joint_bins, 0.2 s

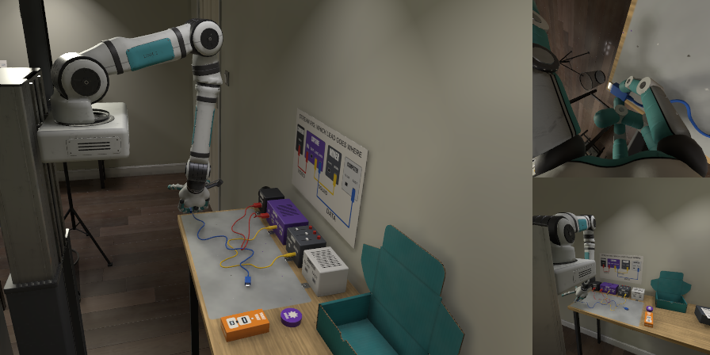R joints -17 67 121 -63 -37 -157, 367 238 49, -1 56 -83, -58 -68 -45, 90, tips 0 -124 124, 12 -7 146, -12 -17 93, -11 10 145, -112 -36 129. Torso joints 947. Base. Camera 178 -1149 745, 30 88 -37, 95 -30 5

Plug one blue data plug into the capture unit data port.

133 124 134 150 124 128 122 128 128 128 128 128 128 128 128 128 128 128 128 128 128 128 128 128 128 128
